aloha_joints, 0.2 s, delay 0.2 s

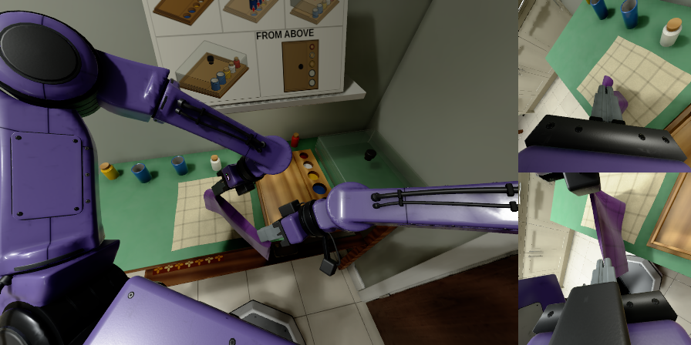R joints 139 21 49 130 -1 -20 -16, 303 72 134, -14 67 -73, 77 -38 -50, 2. L joints 139 20 40 118 -25 -115 -21, 383 234 134, -15 66 -73, 78 -38 -50, 2. Torso joints 671. Base. Head 19 50. Camera 123 25 583, 61 21 -77, 33 -95 0
[2.422, 0.357, 0.706, 2.056, -0.434, -2.001, -0.360, 0.02, 2.423, 0.371, 0.861, 2.273, -0.013, -0.350, -0.275, 0.02, 0.671, 0.000, 0.000, 0.000, 0.331, 0.874]

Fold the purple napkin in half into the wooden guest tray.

[2.201, 0.218, 0.772, 1.692, -0.517, -2.215, -0.663, 0.00, 2.288, 0.419, 0.855, 2.185, 0.066, -0.226, -0.227, 0.00, 0.671, 0.000, 0.000, 0.000, 0.330, 0.874]
